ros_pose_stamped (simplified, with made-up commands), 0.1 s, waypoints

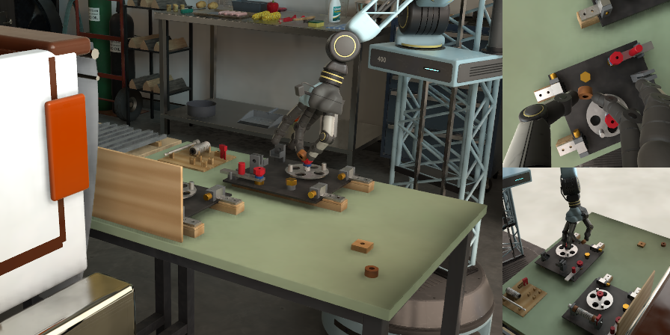R 735 213 124, 36 -3 -93, -8 -100 0, 22, tips 0 -25 175, 30 95 176, 0 20 178, -30 95 176. Base. Camera 1964 1552 674, -59 -75 -32, -79 61 2
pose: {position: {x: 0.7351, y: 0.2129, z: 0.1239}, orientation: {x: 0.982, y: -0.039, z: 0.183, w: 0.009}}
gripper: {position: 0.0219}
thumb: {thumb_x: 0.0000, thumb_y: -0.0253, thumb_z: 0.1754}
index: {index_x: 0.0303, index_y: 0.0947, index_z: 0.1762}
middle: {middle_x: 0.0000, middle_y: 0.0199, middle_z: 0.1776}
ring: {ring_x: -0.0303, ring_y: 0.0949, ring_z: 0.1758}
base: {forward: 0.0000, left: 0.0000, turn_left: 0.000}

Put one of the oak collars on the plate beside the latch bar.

pose: {position: {x: 0.7345, y: 0.1990, z: 0.1242}, orientation: {x: 0.978, y: -0.027, z: 0.206, w: 0.011}}
gripper: {position: 0.0081}
thumb: {thumb_x: 0.0000, thumb_y: -0.0167, thumb_z: 0.1725}
index: {index_x: 0.0303, index_y: 0.0955, index_z: 0.1763}
middle: {middle_x: 0.0000, middle_y: 0.0061, middle_z: 0.1727}
ring: {ring_x: -0.0303, ring_y: 0.0946, ring_z: 0.1760}
base: {forward: -0.0001, left: 0.0000, turn_left: 0.000}
